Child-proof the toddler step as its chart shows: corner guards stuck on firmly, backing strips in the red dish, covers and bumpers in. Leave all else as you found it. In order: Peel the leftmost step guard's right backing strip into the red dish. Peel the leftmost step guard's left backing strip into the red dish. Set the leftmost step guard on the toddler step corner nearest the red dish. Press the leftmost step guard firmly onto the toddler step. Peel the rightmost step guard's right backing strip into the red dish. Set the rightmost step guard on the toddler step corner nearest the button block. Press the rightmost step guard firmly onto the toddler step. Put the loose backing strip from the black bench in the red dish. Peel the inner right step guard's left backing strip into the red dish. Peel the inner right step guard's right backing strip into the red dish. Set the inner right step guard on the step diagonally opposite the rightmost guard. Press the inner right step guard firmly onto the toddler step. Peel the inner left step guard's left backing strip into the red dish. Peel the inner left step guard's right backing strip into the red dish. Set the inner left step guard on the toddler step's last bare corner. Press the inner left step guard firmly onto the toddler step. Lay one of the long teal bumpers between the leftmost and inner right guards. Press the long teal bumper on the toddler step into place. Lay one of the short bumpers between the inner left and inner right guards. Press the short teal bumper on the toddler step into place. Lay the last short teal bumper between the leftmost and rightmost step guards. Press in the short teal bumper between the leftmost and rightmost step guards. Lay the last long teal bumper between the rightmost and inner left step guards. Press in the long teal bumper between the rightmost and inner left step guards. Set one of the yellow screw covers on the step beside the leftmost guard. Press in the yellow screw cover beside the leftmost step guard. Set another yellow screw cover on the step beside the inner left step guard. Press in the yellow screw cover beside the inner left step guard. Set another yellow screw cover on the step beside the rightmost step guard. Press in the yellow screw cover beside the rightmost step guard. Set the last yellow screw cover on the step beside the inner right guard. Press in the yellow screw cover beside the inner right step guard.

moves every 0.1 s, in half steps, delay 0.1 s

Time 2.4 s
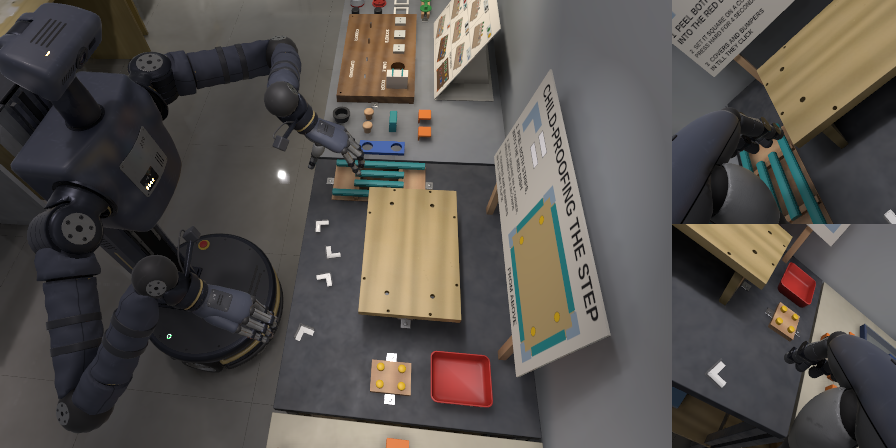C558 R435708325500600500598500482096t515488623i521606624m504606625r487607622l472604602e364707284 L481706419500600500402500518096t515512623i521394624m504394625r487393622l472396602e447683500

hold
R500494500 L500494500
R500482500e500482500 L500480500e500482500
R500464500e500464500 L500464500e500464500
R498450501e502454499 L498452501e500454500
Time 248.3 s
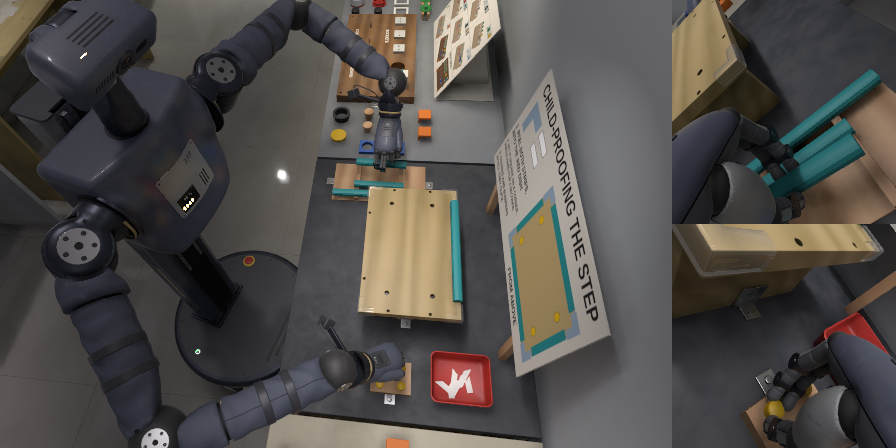C558 R504751310500600500592500539010t515532624i524558625m507557625r490543556l478541551e411687268 L513736448501600500517500599015t515468624i524438625m507438625r490459557l478459552e460660512

L544404418r499499499e549506470
L550414405
L553432394500498500500
L553454385500494500500
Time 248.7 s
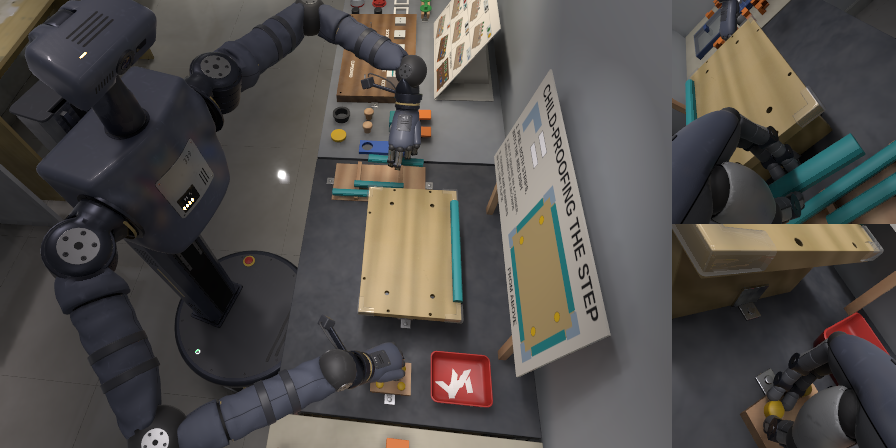C558 R504751310500600500592500539010t515532624i523558625m507557625r490543556l478541551e411687268 L523715427500600500518500598015t515468624i524438625m507438625r490458556l478459551e473662503

Rl500500501 L543486401499490498500
Rr500500501 L528524435499492498500
Rt499507498 L514538471
L505526490500498500500
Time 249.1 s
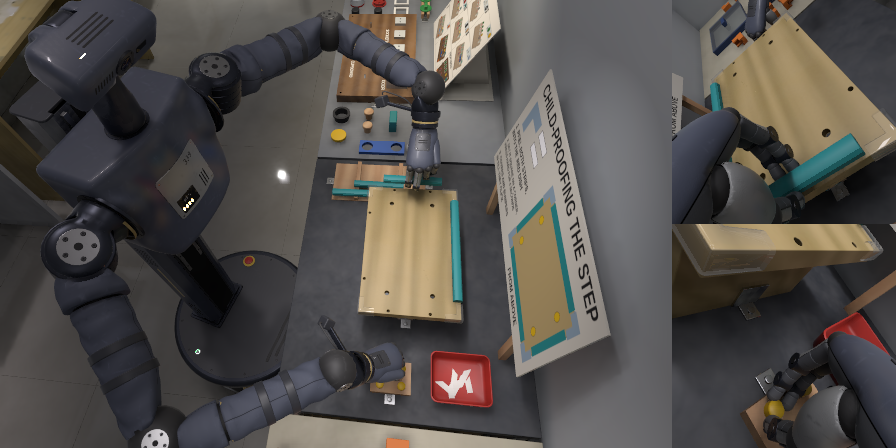C558 R504751310500600500592500539010t515532624i523558625m507557625r490543557l478542552e411687268 L529716413500600501513499599015t515468624i524438625m507438625r490458556l478459551e482664494

L502508499
Rt499509498i499496499r499500499
Rt500511497m499496498l501500499
Ri499495498m499495498
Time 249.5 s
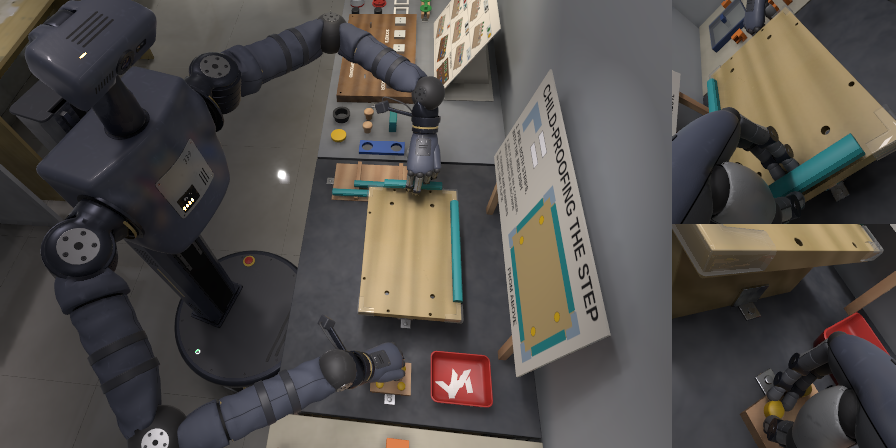C558 R504751310500600500592500539010t515532624i523558625m507557625r490543557l478541552e411687268 L530718412500600501513499599015t515468624i524438625m507438625r490458556l478459551e482665493

Rt500510497m499496498r500500499 L502502499
Ri499496498 L503510497498498501500
Rm500496498 L503520495496498501500
Rt500513497i499494498m500495498 L501522498496498501500
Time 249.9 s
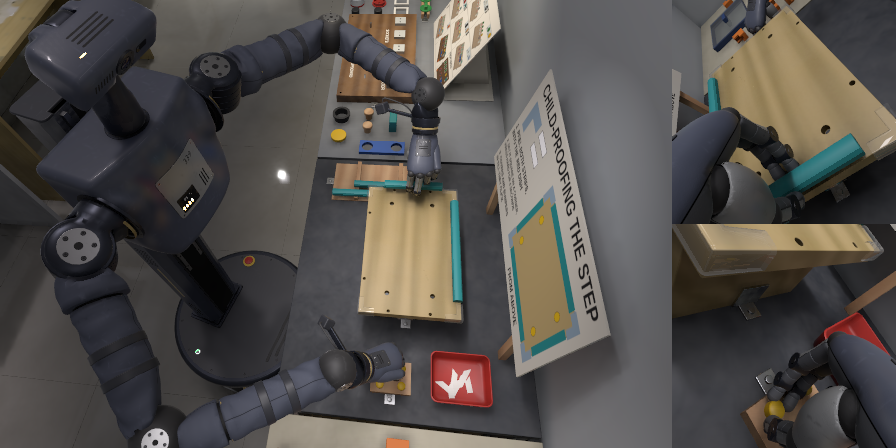C558 R504751310500600500592500539010t515532624i523558625m506556625r490543556l478541551e411687268 L530719412500600500512500599015t515468624i524438625m507438625r490458556l478459551e482666493

Rt500515496i499493498m500494497 L501518498
Rt500517495m500493497 L502512499
Rt500515495
Rt500513497i499494498m500495498
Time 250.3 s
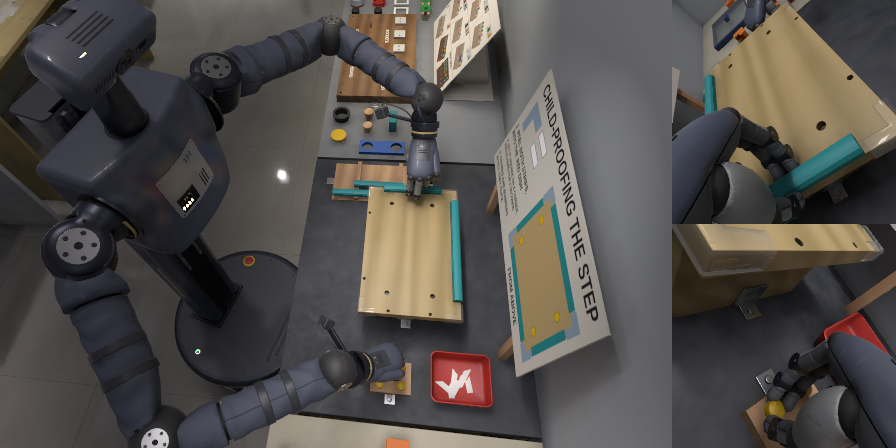C558 R504751310500600500592500539009t515533624i524557625m506557625r490543556l478541551e411687268 L530722412500600498511502599015t515468624i524438625m507438625r490458556l478459551e482667493

Rt500510497i499495498m500496498 Lt503481493r500499499
Rt499508498i499496499m500497499 Lt502486496i499507498m499507498r500499500
Rt499507498i499497499 Lt501495499i500502499m500503499
Rt499506499i499498499m500498499r500500501l500500501 L501500498t500501500i500499500m500499500r500501500
Lt500502500i500498500m500498500
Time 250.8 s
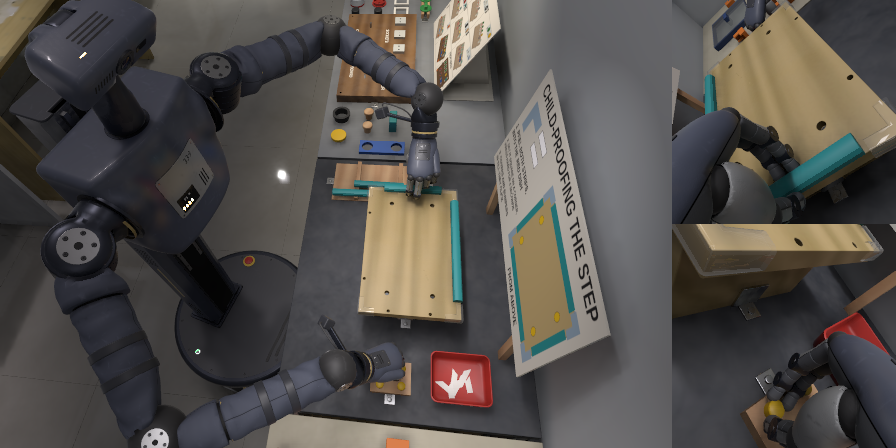C558 R504751310500600500592500539010t515532624i523558625m507557625r490543556l478541551e411687268 L530722412500600498511502599017t516469624i524438625m507438625r490457556l478459551e482667493

Rt500505499r500499502l500499502 L501498498t500503500i500497500m500497500
Rt500506498 L502496499i500497500m500497500
L502492499i500498500m500498500
Rt500507498i499496499m500497499 L501484498r500501502l500501501
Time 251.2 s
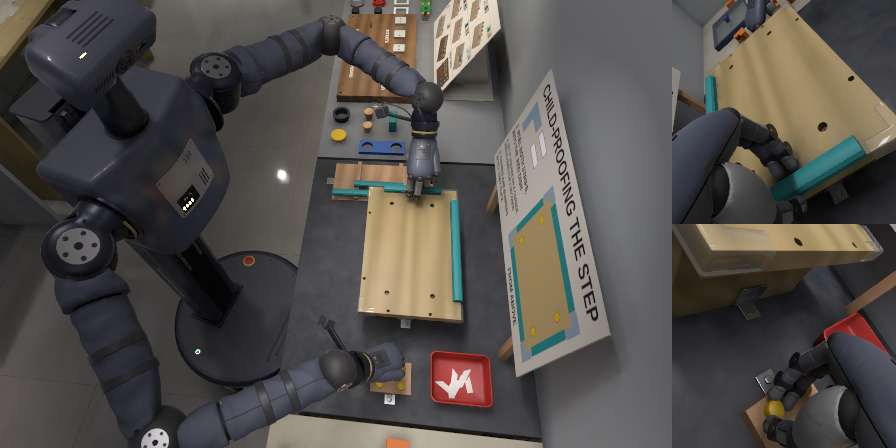C558 R504751310500600500592500539010t515532624i523558625m507557625r490542558l478540553e411687268 L530721412500600498511502599023t515472624i524434625m507434625r490458556l478459551e482667493

Rt500511497i499495498m499495498r500501499l501501499 L501480491502502501500i500499500r500501506l500501503
Rt501516496i499492498m499493497 L500486473t500501500m500499500l501503504e516492483
Rt501516495r500501498 L500496460l501501505e520492477
L501504468502500499500r500500502e514500483
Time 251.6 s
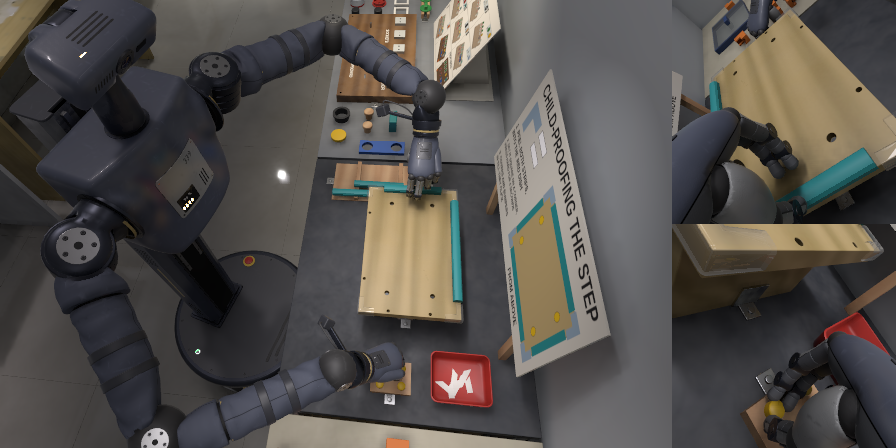C558 R504751310500600500592500539009t515533624i523557625m506556625r490543557l479541552e411687268 L529718408500600499512501599024t515473624i524434625m507434625r490460561l478461555e483666491

Rt500513496i499494498m500495498l500500499 L500514487r500500502l500500503
Rt500510497i499496498m500496498 L499528498r500500502
Rt500508498i499497498m500497498 L500542500r500500502l500500502
Rt500506499i499497499m500497499 L500544500t499496499r500500502
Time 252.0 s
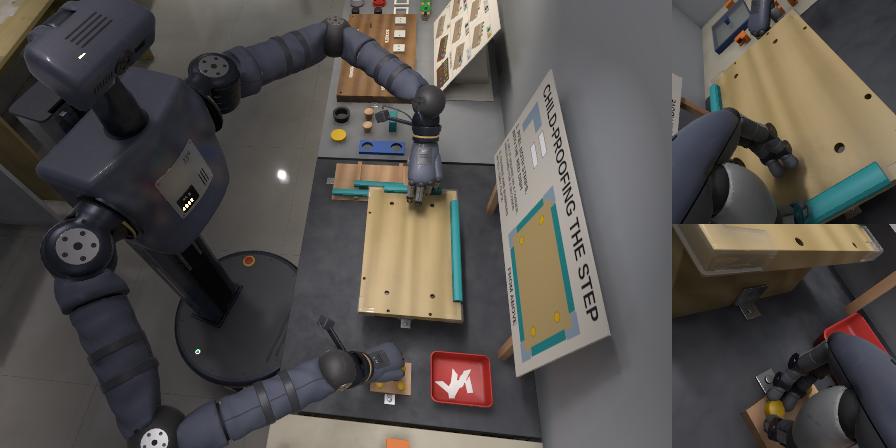C558 R504751310500600500592500539009t515533624i524558625m506557625r490543556l478541551e411688268 L530718406501600500512500599028t515476624i524434625m507433625r490459564l478461558e485666489

Ri499496499r500500501l500500501 Lt499495500
Rt501509498i499494498m500494498
Rt501508498r499500500 Lt500494500
Rt500506498i499496498m500496498r500500499 L501538502t499493500
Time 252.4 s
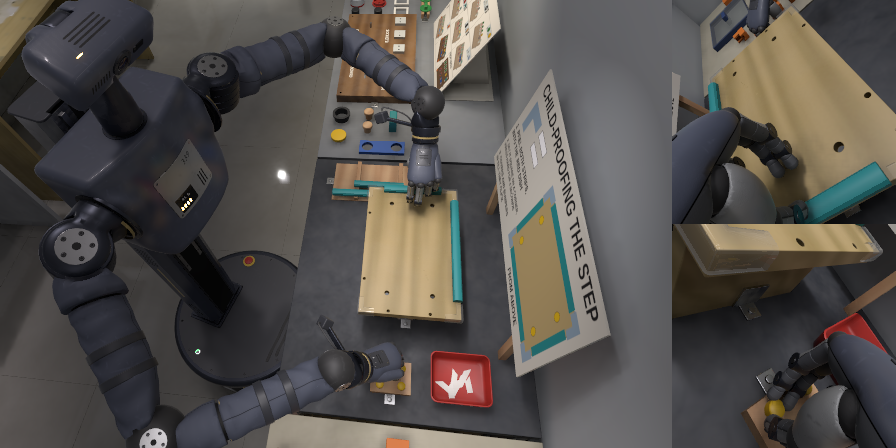C558 R504751310501600500592499539010t515533624i524558625m506557625r490543557l478541552e411688268 L529718406501600501511498599028t515476624i524434625m507433625r490460565l478461559e485666489

Rt500505499i499497499m500497499r500499500 L501516502
Rt500504499i499498499l501500501 L499490504t499493500
Rt501507498i499496499m500496498r500500501 L489458524t500494500
Rt500509498m500496498r500501500l501500500 L472438552t501499500
